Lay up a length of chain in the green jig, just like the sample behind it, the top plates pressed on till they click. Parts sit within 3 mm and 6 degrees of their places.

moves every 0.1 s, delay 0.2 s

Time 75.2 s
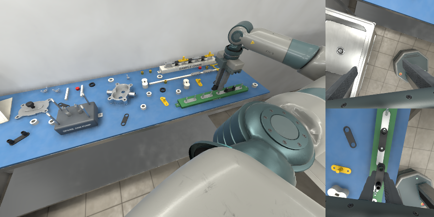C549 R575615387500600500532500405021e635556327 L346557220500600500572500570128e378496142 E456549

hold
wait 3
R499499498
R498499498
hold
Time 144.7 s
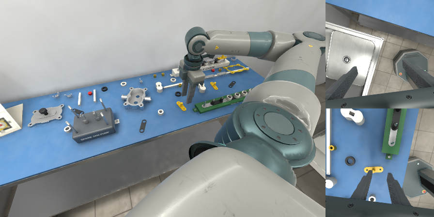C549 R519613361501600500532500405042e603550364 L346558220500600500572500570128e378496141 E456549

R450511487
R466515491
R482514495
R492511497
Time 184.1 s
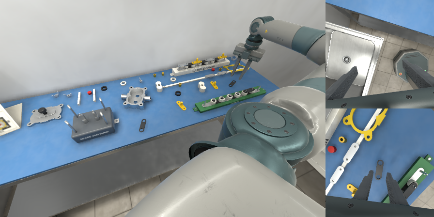C549 R610618414501600500573499432036e632546332 L346556220500600500572500570128e378496142 E456549

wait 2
R500503499
R500509499
R500516498
R500521498
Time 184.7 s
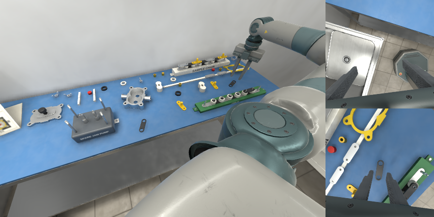C549 R610620414501600500573499432036e632546333 L346556220500600500572500570128e378496142 E456549

R500523499
R500523499
R500518499
R500512499
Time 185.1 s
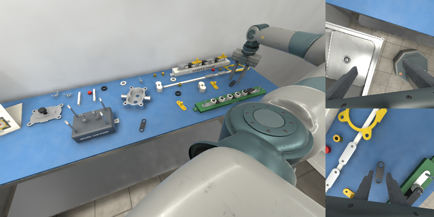C549 R610628414501600500573499432036e631546333 L346556220500600500572500570128e378496142 E456549

hold
hold
hold
hold
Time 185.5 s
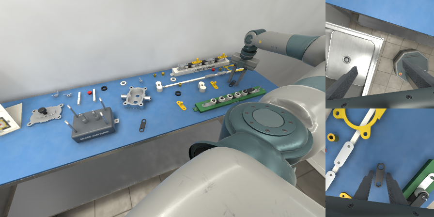C549 R610630414501600500573499432036e631546334 L346556220500600500572500570128e378496142 E456549

R500499499500500500463
hold
hold
hold
hold
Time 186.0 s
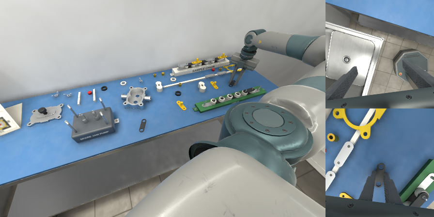C549 R610630414501600500573499432021e631546334 L346556220500600500572500570128e378496142 E456549

hold
R500497499
R500494498
R500486498
R500474497
R496463488501504500500e508499487
R490455473500511500500
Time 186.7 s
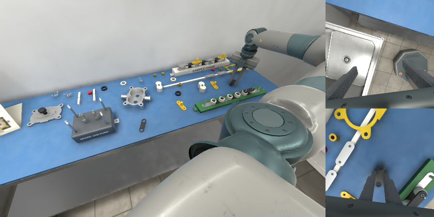C549 R610625414501600500573499432021e631546333 L346556220500600500572500570128e378496141 E456549

R483459455500518501500
R478469439500524500500
R474481432500527501500e520493454
R474491431499527501500e518494456
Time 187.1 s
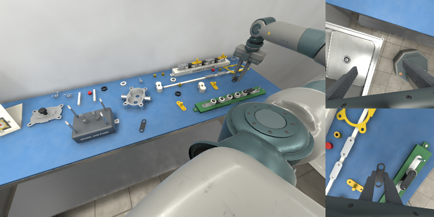C549 R606614402501600501561500421021e637544323 L346557220500600500572500570128e378496141 E456549

R478500442499523501500e513497465
R483507458499517501500e508497476
R490512474499511501500e504500487
R495511487
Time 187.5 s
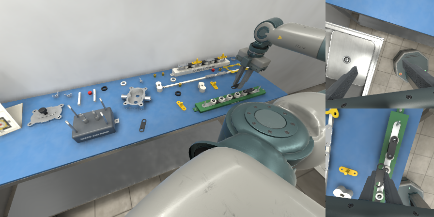C549 R598612383501600501537501407021e642542310 L346557220500600500572500570128e378496142 E456549

R499507494
hold
hold
R500499499
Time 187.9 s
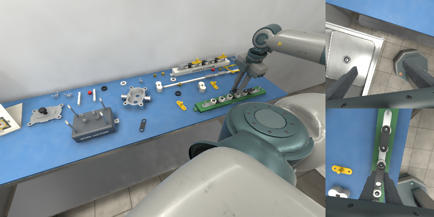C549 R597615380500600500532500405021e642542309 L346557220500600500572500570128e378496142 E456549

hold
hold
R501500499
R501502499500499500500
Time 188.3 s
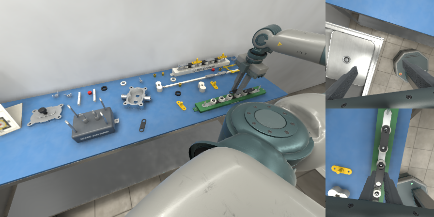C549 R597615380500600500533500405021e642542309 L346557220500600500572500570128e378496142 E456549

R501504499
R501505499
R500505499
R500505499
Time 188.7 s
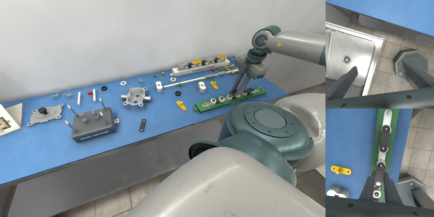C549 R597617380500600500533500406021e642542309 L346557220500600500572500570128e378496142 E456549

R500505499
R501505499
R501505499
R501505499
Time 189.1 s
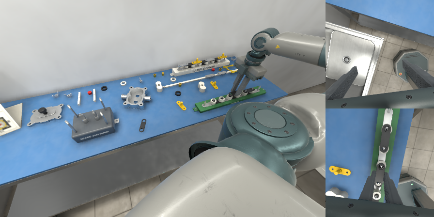C549 R597619380500600500533500406021e642543309 L346557220500600500572500570128e378496142 E456549

R500505499
R500504499
hold
R500501499
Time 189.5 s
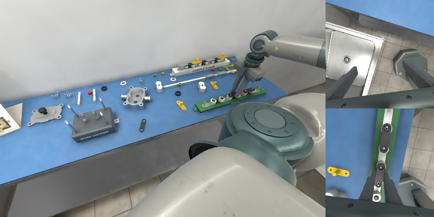C549 R597621380500600500533500406021e642543309 L346557220500600500572500570128e378496142 E456549

hold
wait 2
R501499499500500500515
hold
hold
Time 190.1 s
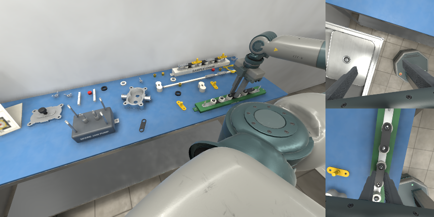C549 R597621380500600500533500406021e642543309 L346557220500600500572500570128e378496142 E456549

hold
R500497499
R500494499
R498486499
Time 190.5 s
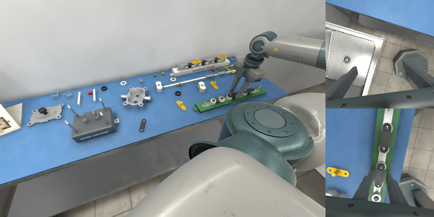C549 R597621380500600500533500406036e642543309 L346557220500600500572500570128e378496142 E456549

R495476498500499500500e500499500
R482472494500495500500e498500505
R462476489500490500500e495501514
R441485484500485500500e491502527
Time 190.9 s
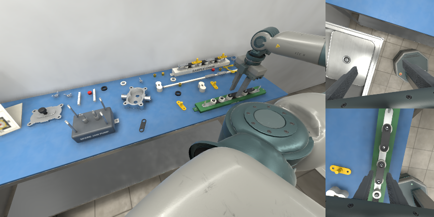C549 R594613379500600500536500407036e642542309 L346556220500600500572500570128e378495142 E456549

R427492482500482500500e486503538 Le499498500
R421497480500480500500e480505547
R418500478499479500500e474508554
R418500476499479501500e468510560 Le501501500
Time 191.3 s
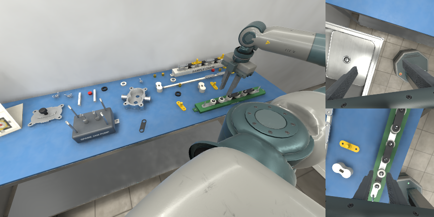C549 R570611374501600501554500416036e638543320 L346557220500600500572500570128e378495142 E456549

R418500475499479501500
R418499475500479501500
R419500475500479501500
R419499474500479501500
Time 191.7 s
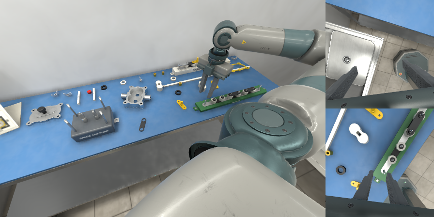C549 R543611366501600500573500432036e626546341 L346556220500600500572500570128e378495142 E456549

R419499473499479501500e425514569
R419500471499479500500e416513565
R420500469499479500500e409511559 Le499499500
R422500466500479501500
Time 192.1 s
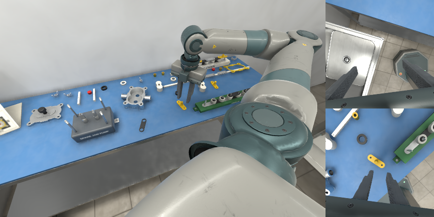C549 R519612358501600500586499449036e602552364 L346557220500600500572500570128e378495141 E456549

R424499463500479501500
R430499461500480501500
R436503461500482501500e408508523
R449509466500485501500
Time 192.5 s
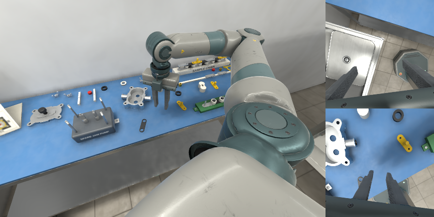C549 R491612345501600500596499474036e570555380 L346557220500600500572500570128e379495141 E456549

R463514474500489501500
R477516483499493501500
R489513491
R496508497
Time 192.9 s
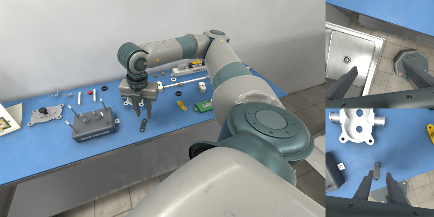C549 R478616337501600500599499486036e549559383 L347557220500600500572500570128e379496141 E456549

R500504499
R501501500500500500500
hold
hold
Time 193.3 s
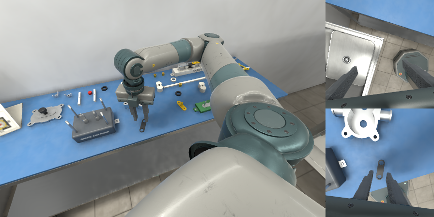C549 R477618336500600500599500486036e547561383 L347557220500600500572500570128e379496141 E456549

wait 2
R502500500
hold
R502500500
R502499500
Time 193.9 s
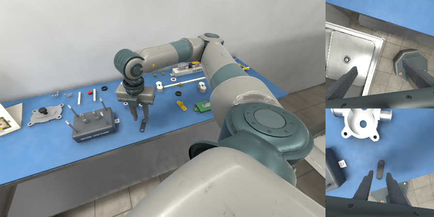C549 R477618337501600500599499486036e547561383 L347557220500600500572500570128e379496141 E456549

hold
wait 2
R501504499
R501510499
R502518499
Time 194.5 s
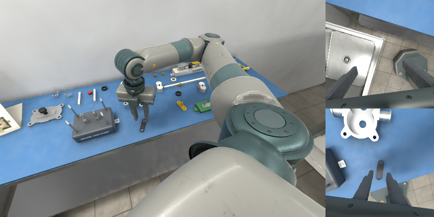C549 R478619337501600500599499486036e548561383 L347557220500600500572500570128e379496141 E456549

R502522500500499500500
R502524500
R501523499
R501519499
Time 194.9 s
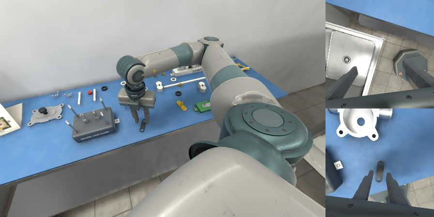C549 R478626337501600500599499487036e548565383 L347557220500600500572500570128e379496141 E456549

R501513499
hold
hold
hold
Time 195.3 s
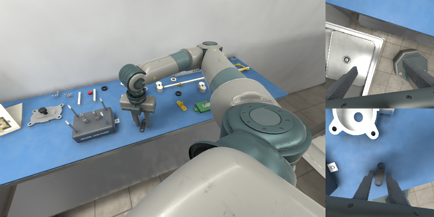C549 R478630336501600500599499487036e549568382 L347557220500600500572500570128e379496141 E456549

hold
R501499500500500500463
hold
hold
hold
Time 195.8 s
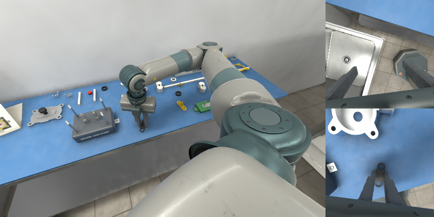C549 R478630337501600500599499487021e549568382 L347557220500600500572500570128e379496141 E456549

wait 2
R501498500
R501495500
R501487500
R502475500
R510465506500504500500e510476502
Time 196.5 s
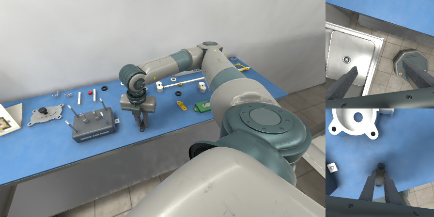C549 R478629337501600500599499487021e549567382 L347557220500600500572500570128e379496141 E456549

R522458515500508500500
R538461526500514500500
R552470535500519500500
R563481539500522500500
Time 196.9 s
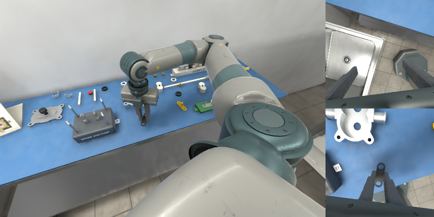C549 R484617341500600500598500480021e557560382 L347558220500600500572500570128e379496141 E456549

R569490539500524500500
R573496536501525500500
R576498532501525499500
R577499528501526499500
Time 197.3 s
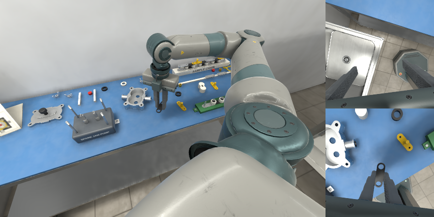C549 R508613355500600500587500451021e587555373 L346557220500600500572500570128e378496141 E456549

R578499525500526499500e579486441
R579499522500526500500e573486437
R580499519500525500500e566487433
R580499517501525500500
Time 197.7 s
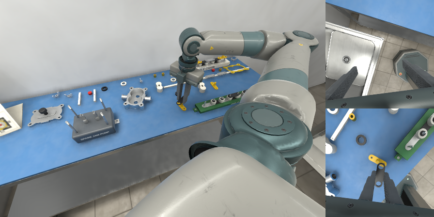C549 R530612363500600499572499430021e615549354 L346557220500600500572500570128e378496141 E456549

R580499516501525499500
R576500514501524499500
R570499512500522499500
R557502509500518499500
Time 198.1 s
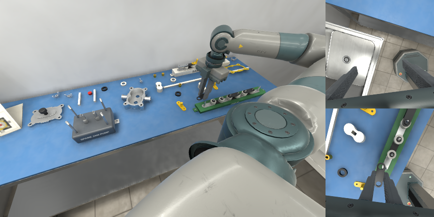C549 R559613369500600500546500411021e633545331 L346557220500600500572500570128e378496142 E456549

R541507506500512499500
R524510503501507499500
R512510501
R504507500
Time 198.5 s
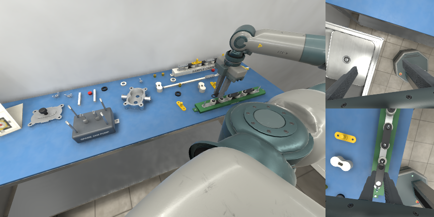C549 R572615372500600499533499406021e638543319 L346557220500600500572500570128e378496142 E456549

hold
hold
hold
hold
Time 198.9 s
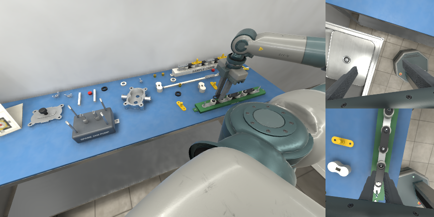C549 R573616372501600500532500405021e639542319 L346557220500600500572500570128e378496142 E456549

hold
hold
R500499498
hold
hold
R500499499
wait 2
R500500500
R500502499
R500504499
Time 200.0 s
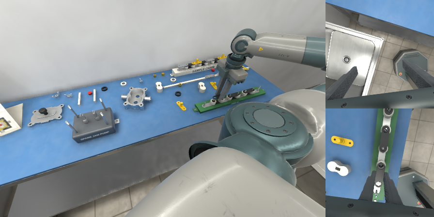C549 R573616372501600500532500405021e639542319 L346557220500600500572500570128e378496142 E456549

R500505499e500504500
R500505499
R500505499
R500504499
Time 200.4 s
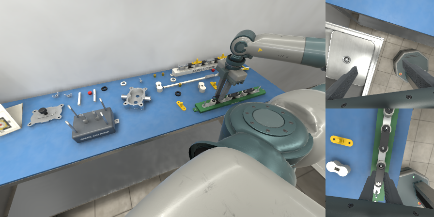C549 R573617372501600500532500405021e639542319 L346556220500600500572500570128e378495142 E456549

R501505500
R501505499
R501505499
R500505499
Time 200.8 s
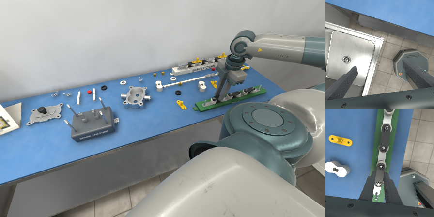C549 R573618372501600500532500405021e639541319 L346555220500600500572500570128e378495142 E456549

R500504499
hold
R501501499
hold
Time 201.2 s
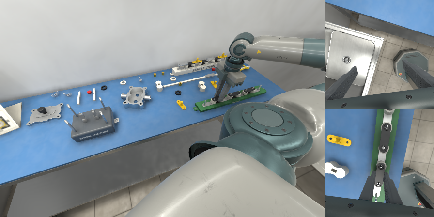C549 R573620372501600500532500405021e638541319 L346555220500600500572500570128e378495142 E456549

hold
hold
R500499500500500500515
hold
hold
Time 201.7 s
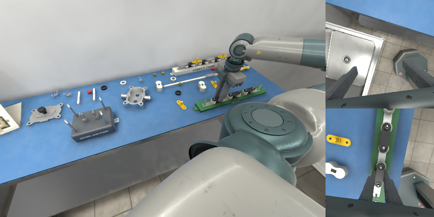C549 R573620372501600500532500405022e638541319 L346555220500600500572500570128e378495142 E456549

hold
R501498499
R501496499
R500489499
R498479499
